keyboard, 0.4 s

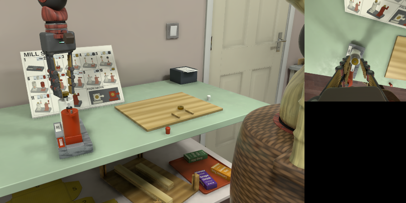R -288 233 798, 0 100 0, 72 0 69, 34. Camera 1253, -1 33 94, 100 2 0

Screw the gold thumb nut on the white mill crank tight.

> q48
